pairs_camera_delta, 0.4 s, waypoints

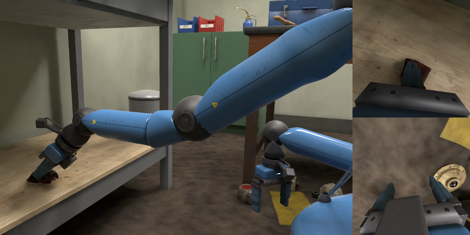R 289 265 918, -1 98 19, 93 -6 35, 94. L -389 161 854, -69 67 27, 19 -19 96, 2. Camera 590, 1 -98 -19

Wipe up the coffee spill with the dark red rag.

R: position x=+0 y=+0 z=+0 | L: position x=+3 y=-4 z=+21 rotation rx=+0.4 ry=+1.8 rz=+2.3 grip=-2
